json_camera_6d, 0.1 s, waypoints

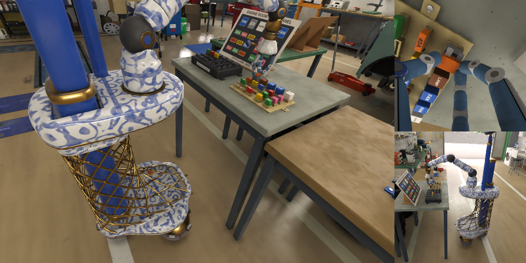R 305 -289 921, -8 77 63, 85 -28 45, 15, tips 0 -36 146, 6 3 146, -4 3 146. Base. Camera 1254, 7 -77 -63
{"arm": {"position": [0.305, -0.289, 0.921], "rotation": [-0.527, -0.566, 0.634, 0.847, -0.283, 0.451], "gripper": 0.015, "thumb": [0.000, -0.036, 0.146], "index": [0.006, 0.003, 0.146], "middle": [-0.004, 0.003, 0.146]}, "base": [0.000, 0.000, 0.000]}

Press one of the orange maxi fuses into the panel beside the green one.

{"arm": {"position": [0.305, -0.288, 0.923], "rotation": [-0.527, -0.562, 0.638, 0.848, -0.291, 0.444], "gripper": 0.031, "thumb": [0.000, -0.008, 0.135], "index": [-0.027, -0.015, 0.115], "middle": [0.028, -0.016, 0.115]}, "base": [0.000, 0.000, 0.000]}
